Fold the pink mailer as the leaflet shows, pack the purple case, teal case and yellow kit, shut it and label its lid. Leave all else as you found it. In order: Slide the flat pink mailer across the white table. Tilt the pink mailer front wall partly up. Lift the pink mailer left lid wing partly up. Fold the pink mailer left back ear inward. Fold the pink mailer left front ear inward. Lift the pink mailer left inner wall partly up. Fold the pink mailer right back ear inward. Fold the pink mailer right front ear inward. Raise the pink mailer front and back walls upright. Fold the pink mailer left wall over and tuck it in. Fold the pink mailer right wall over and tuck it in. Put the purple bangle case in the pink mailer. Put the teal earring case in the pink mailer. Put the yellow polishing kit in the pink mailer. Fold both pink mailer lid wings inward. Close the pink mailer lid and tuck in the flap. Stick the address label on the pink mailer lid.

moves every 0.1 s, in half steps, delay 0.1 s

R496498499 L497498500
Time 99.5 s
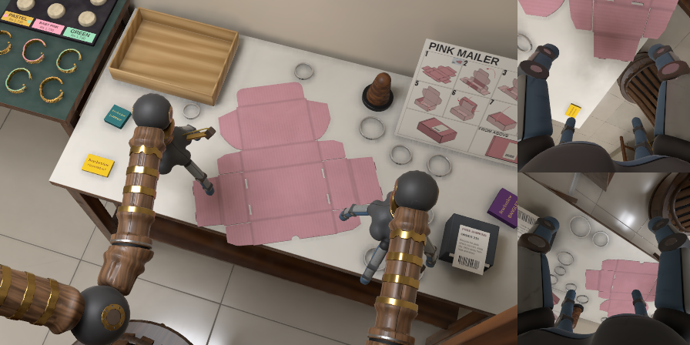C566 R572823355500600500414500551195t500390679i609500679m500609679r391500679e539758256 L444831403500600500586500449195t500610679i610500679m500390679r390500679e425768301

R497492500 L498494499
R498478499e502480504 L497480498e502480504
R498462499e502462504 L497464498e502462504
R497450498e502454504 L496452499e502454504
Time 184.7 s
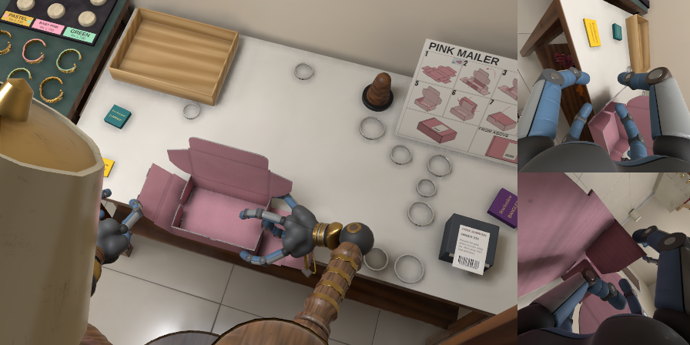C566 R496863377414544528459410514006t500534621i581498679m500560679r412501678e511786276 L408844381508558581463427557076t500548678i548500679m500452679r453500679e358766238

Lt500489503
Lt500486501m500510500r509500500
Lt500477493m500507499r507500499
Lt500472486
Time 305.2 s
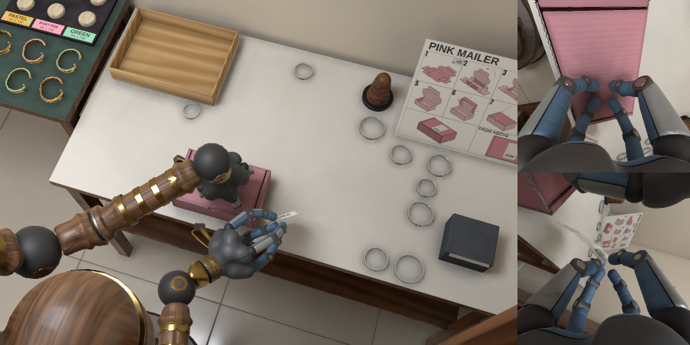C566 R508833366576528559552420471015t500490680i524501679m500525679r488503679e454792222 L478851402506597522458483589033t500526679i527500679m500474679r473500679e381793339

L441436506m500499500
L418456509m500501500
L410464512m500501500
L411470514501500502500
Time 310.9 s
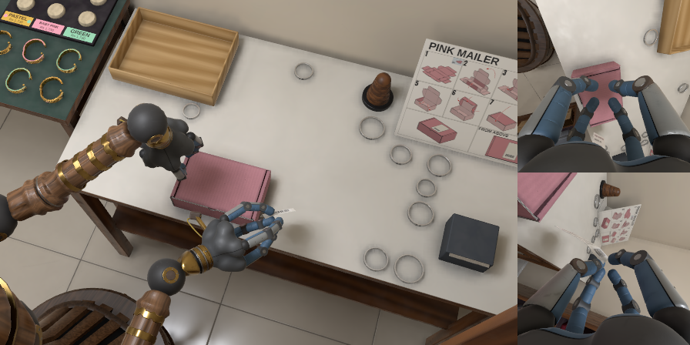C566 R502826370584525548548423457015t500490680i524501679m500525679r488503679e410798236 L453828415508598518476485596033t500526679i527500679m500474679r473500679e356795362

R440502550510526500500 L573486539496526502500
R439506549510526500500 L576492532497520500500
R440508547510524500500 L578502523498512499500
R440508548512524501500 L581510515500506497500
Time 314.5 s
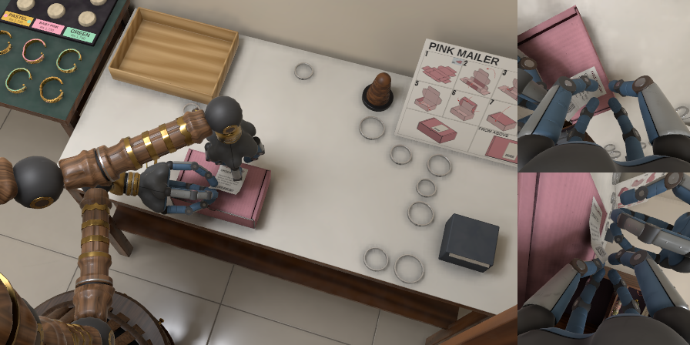C566 R467845393597525498520418447015t500490680i524501679m500525679r488503679e410806293 L484844416505599509490491599033t500526679i527500679m500474679r473500679e383775371

hold
hold
R496496499
hold
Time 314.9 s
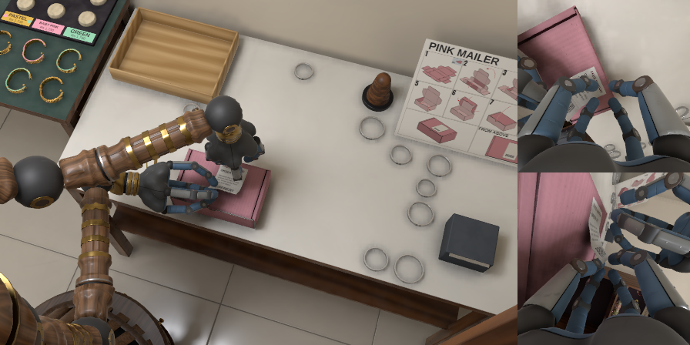C566 R467845394597525498520418447015t500490680i524501679m500525679r488503679e410806294 L484844417506599509490491599033t500526679i527500679m500474679r473500679e383775371

hold
R499498494500498500500 L497514498499500502500
R500498493500496500500 L496530495
R499498494500496500500 L496532492499500502500
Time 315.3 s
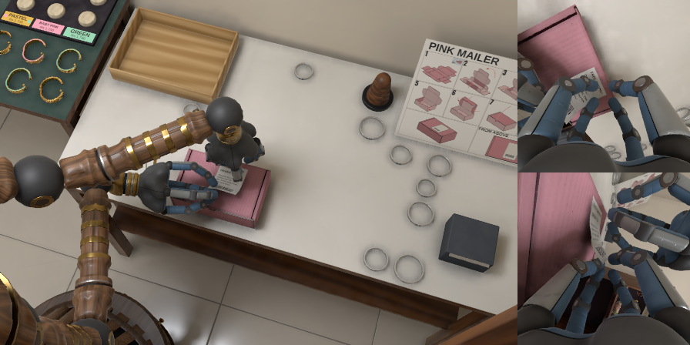C566 R467845393597525499521418447015t500490680i524501679m500525679r488503679e410806292 L484848416504600509490492599033t500526679i527500679m500474679r473500679e384775371

L496528492
L496522495498500499500
L497520498
L496518499m500499500
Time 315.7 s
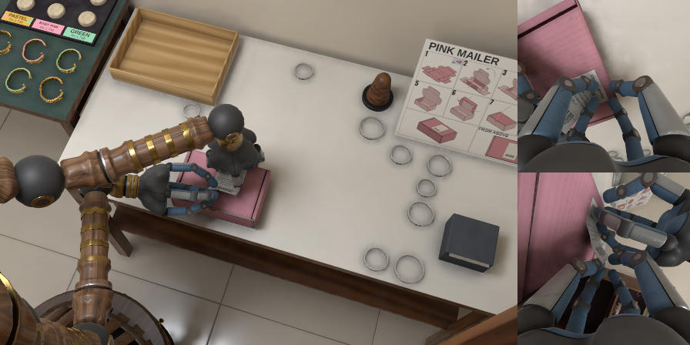C566 R467844393597525500521418447015t500490680i524501679m500525679r488503679e410806291 L484852415504600508490493599032t500526679i526500678m501475678r473500679e384774371

L496524499
L496524499
Li502499502
L494522501m499496503
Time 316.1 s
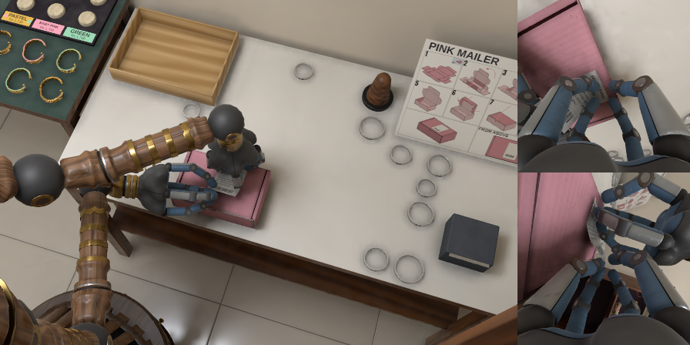C566 R467845393597525500521418447015t500490680i524501679m500525679r488503679e410806291 L484853415504600507490493599031t500526679i524501677m500476677r474500679e385774371

Li504498503
Lm499495503
Li505498504m499495504
R500500500 Lm499494504
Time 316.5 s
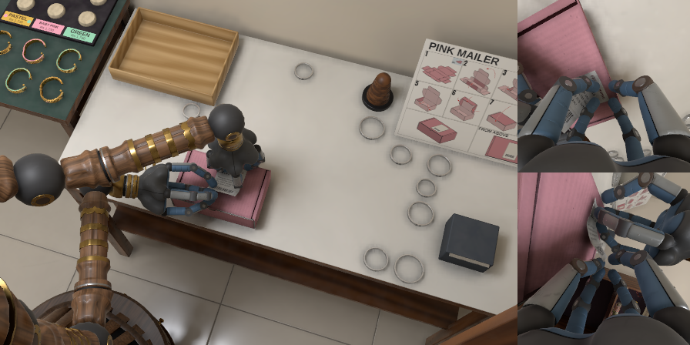C566 R467845393597525500521418447015t500490680i524501679m500525679r488503679e410806291 L484853415504600507490494599031t500526679i524501677m500475677r474500679e385774372

hold
Li506498504m499494504
Lm499493504
R500500500 Li507498504
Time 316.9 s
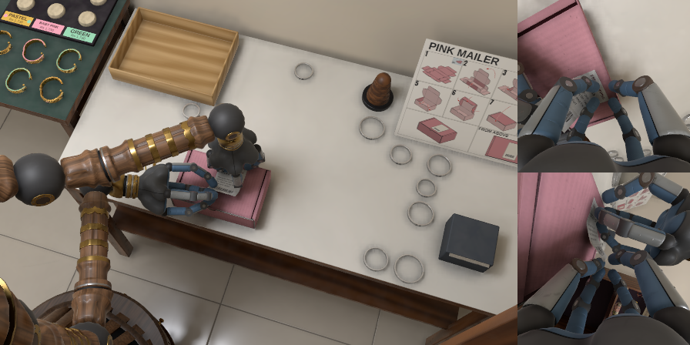C566 R467845393597525500521418447015t500490680i524501679m500525679r488503679e410806291 L484853415504600507490494599032t500526679i525500678m501475678r474500679e385773372

Li507498505m498493505
R500500497500494500500 Li508498505m498492505
R499500492500486500500
R498502486500480500500 Li509498504
R499502484501476498500 Lm497491504
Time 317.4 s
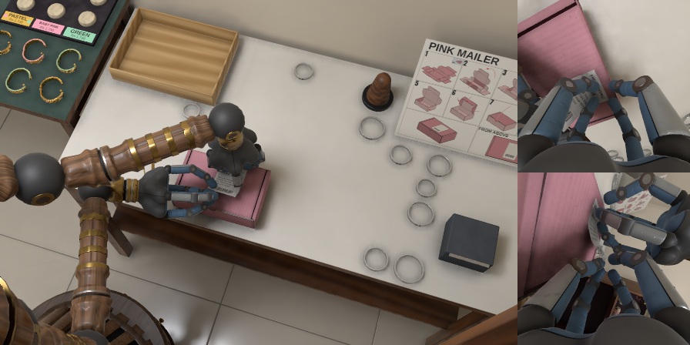C566 R467845391596525509526418449015t500490680i524501679m500525679r488503679e410807284 L484852415504600507490494599032t500526679i525500678m501475678r474500679e385773372

R499504484501476498500
R498502486500480500500 Li510498504
R497502490498486499500 Li510498505m497490504
Li511499505
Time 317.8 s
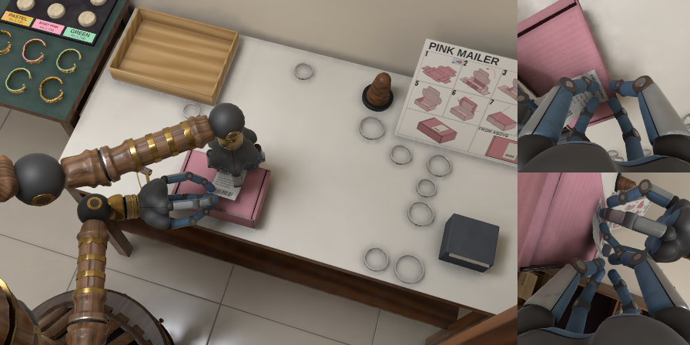C566 R466846389594525523533418454015t500490680i524501679m500525679r488503679e409807272 L484853415504600507490494599032t500526679i525500678m501475678r474500679e385773372

Lm496490505
Li512499505m496490505
Lm496489505
R502490481500492500500t500488501i495499500m500495500r492497500
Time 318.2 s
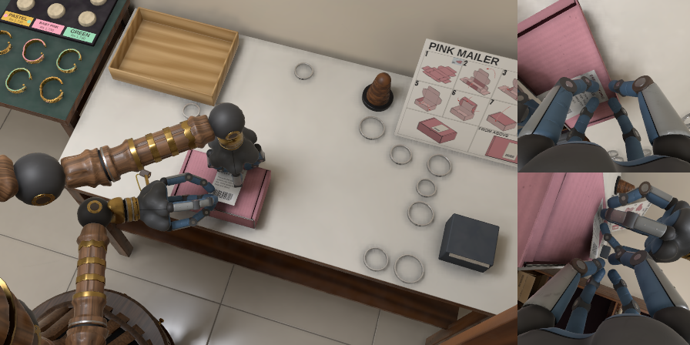C566 R466846389594525523533417454015t500490680i524501679m500525679r488503679e409807272 L484853415504600507490494599032t500526679i525500678m501475678r474500679e385773372

R504478448500478500500t500486500i501499500m500501500r487497500e504488401 Li513499505
R516468428500472500500t500480500i507500500m500507500r482498501e507476366 Lm495489505
R543464432501472498500t500482499i514500500m500514500r480499501e509470374
R563466445501476498500t500482499i518500500m500518500r480500501e509470394 L492516497m495488505
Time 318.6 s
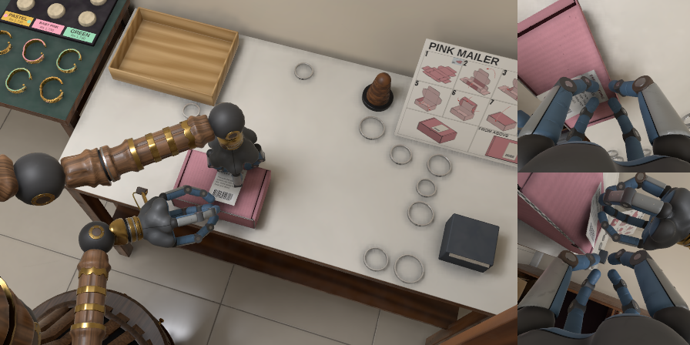C566 R471840377588525539541418461039t500470680i529500679m500529679r472500679e410802248 L484853415504600507490494599032t500526679i525500678m501475678r474500679e385773372

R572470454501478498500t500482499i519500500m500519500r480500500e510470413 L491496498504498498500i514499506m494488505
R577470457501480498500t500485499i516500500m500516500r484500500e512468424 L490478493505500496500i514500506m495487505
R575470456501480498500e514468431 L488472476508500493500
R573468455501480498500t500496500e520468435 L486478465508500493500i497501498m502504498
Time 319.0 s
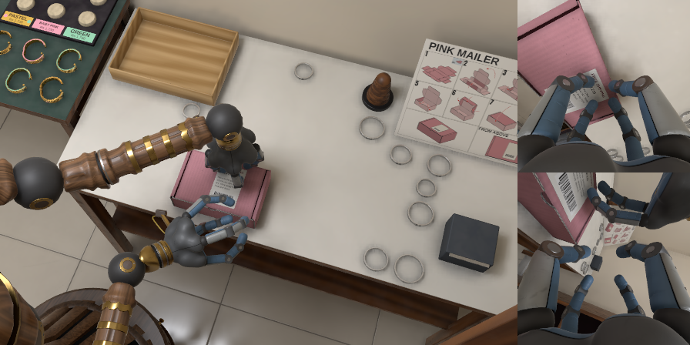C566 R490833367580525554547418468079t500451679i549500679m500549679r451500679e412796230 L483849412507599511489490599044t500526679i538499684m496463683r474500679e381778369

R575468453501480498500 L483496460506500495500i490501495m504509496
R576472454500480500500 L488514466504500498500i489500495m504510496
R577474457498480499500 L492534481i493500497
R565476466501482498500 L495536494
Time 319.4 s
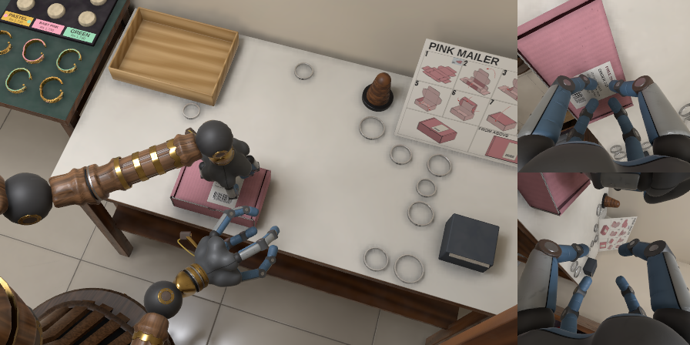C566 R504827359572525564551418475080t500450679i550500679m500550679r450500679e419788218 L481852407509599513489488599035t500527679i528500679m500472679r474500679e376783365

R533486482 L496522499500500500500
R506496495 L494508501
L494492501
L494478495501500498500m500498502
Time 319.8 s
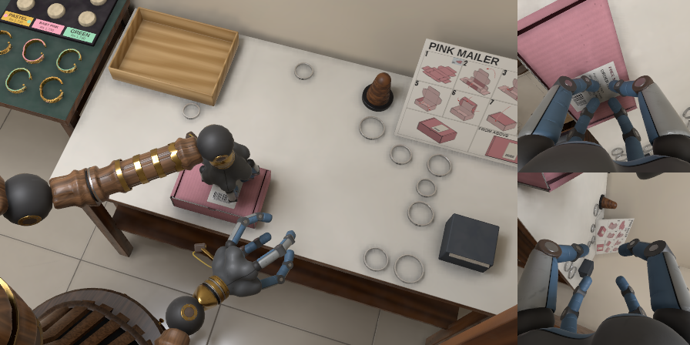C566 R509826357569525568552418477080t500450679i550500679m500550679r450500679e422786215 L481852406508599513489488599033t500527679i526500678m500474679r474500679e376783365

L489472477505500496500
L485480459508500493500
L485496454508500493500
L485512464506500495500m500501499
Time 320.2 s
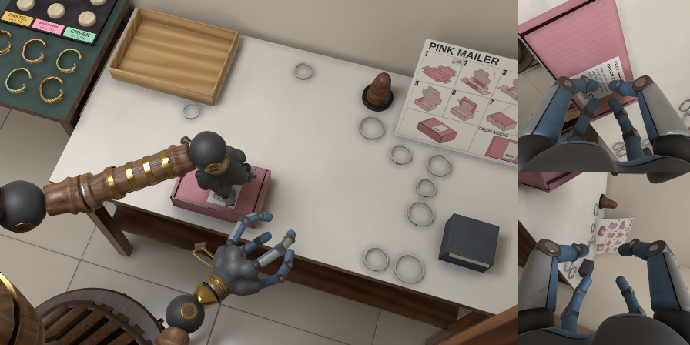C566 R509826357570524567552418476080t500450679i550500679m500550679r450500679e422786215 L479849400512598517489484598034t500526679i527500679m500473680r474500679e370788361

L490532480
L496536492
L498520499
L496500499m500497502
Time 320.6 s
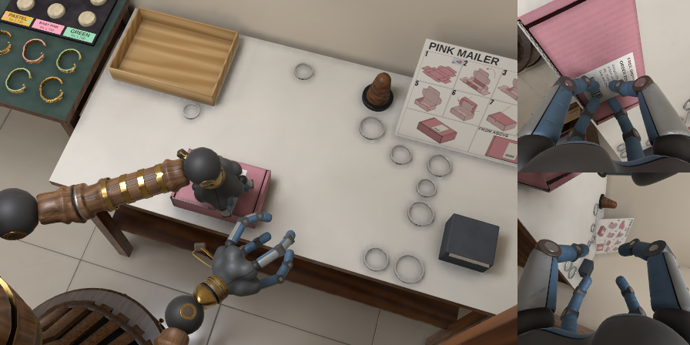C566 R509826357570524567552418476080t500450679i550500679m500550679r450500679e422786215 L478853397513597519489483598031t500526679i525501677m500476677r474500679e368790359

L494462501e503500492
L482430501i503499502
L453428503i501500501
L424448506
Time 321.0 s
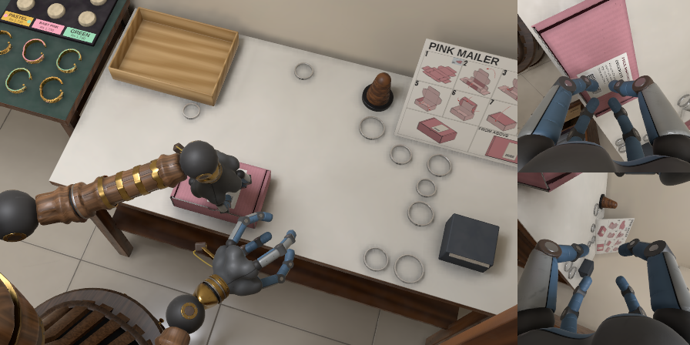C566 R509826357570525567552418476080t500450679i550500679m500550679r450500679e422786215 L474842397513597519488483598034t500526679i527500679m500473679r474500679e364792358

L411462509i499500500m501500500
L408468509
L410470508
L410472508
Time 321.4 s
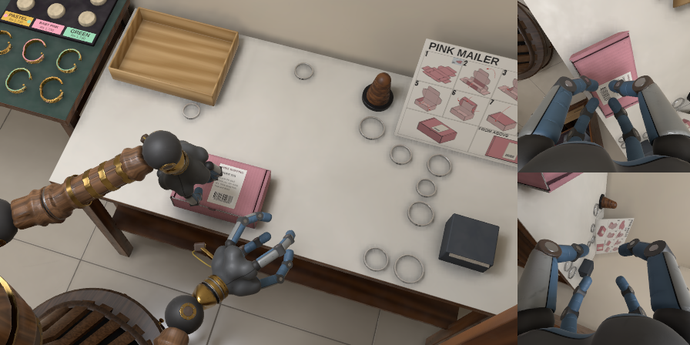C566 R509826357570524567552418476080t500450679i550500679m500550679r450500679e422786215 L452834399514597519488483598034t500526679i527500679m501473679r474500679e350799356

L408470509
L422474507m499500500
L456486505
L486496502
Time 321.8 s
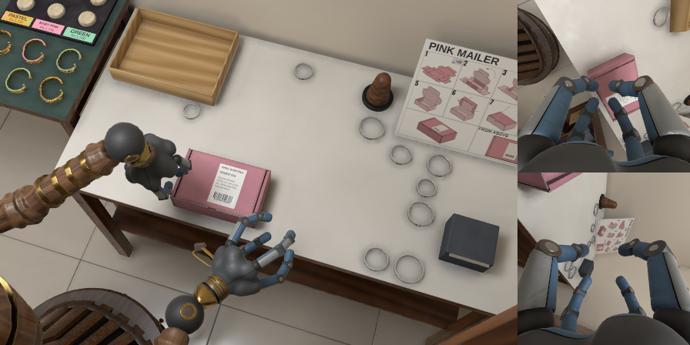C566 R509826357570524567552418476080t500450679i550500679m500550679r450500679e422786215 L440830400514597519488483598034t500526679i526500679m500473679r474500679e340802355

hold
hold
hold
hold
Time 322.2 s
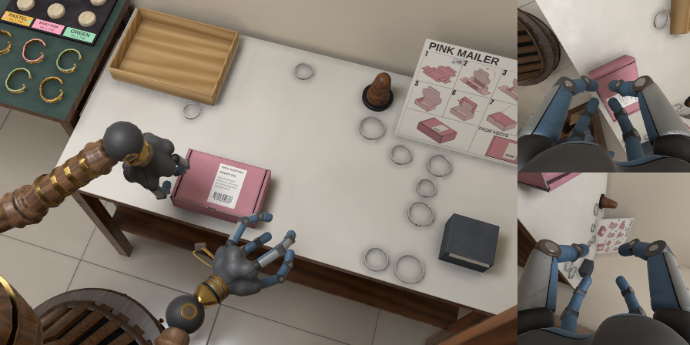C566 R509826357570525567552418476080t500450679i550500679m500550679r450500679e422786215 L440830400513597519488483598034t500526679i526500679m500473679r474500679e340802355

R494496498 L496496499
R494496498
hold
hold
hold
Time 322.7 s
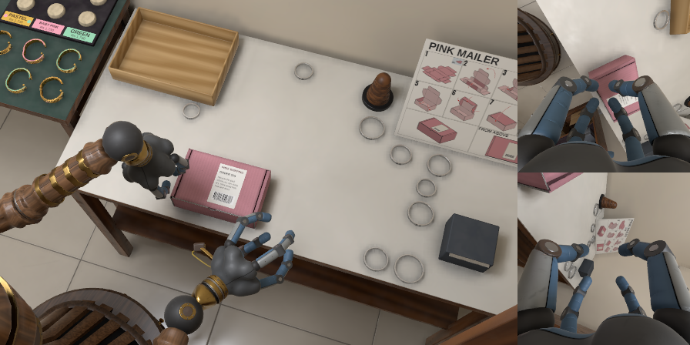C566 R508826357570525567552418476080t500450679i550500679m500550679r450500679e422786215 L440830400513597519488483598034t500526679i526500679m500473679r474500679e340802355

R496498499
hold
hold
hold
hold
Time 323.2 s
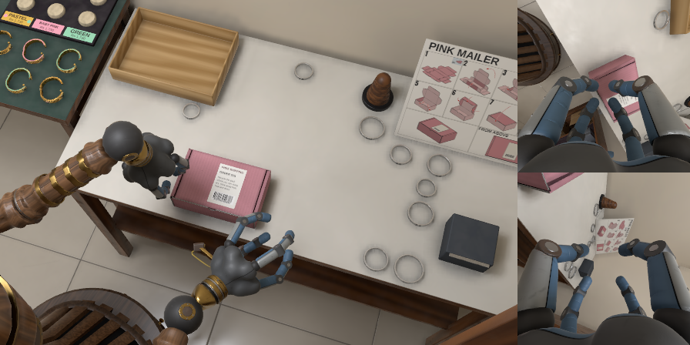C566 R508826357570525567552418476080t500450679i550500679m500550679r450500679e422786215 L440830400513597519488483598034t500526679i526500679m500473679r474500679e340802355

hold
hold
hold
hold
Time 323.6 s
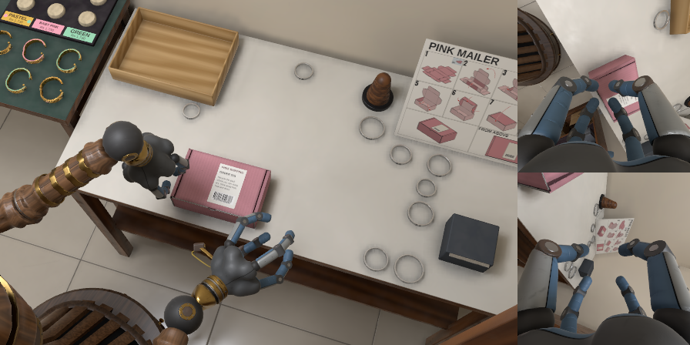C566 R508826357570525567552418476080t500450679i550500679m500550679r450500679e422786215 L440830400513597519489483598034t500526679i526500679m500473679r474500679e340802355

hold
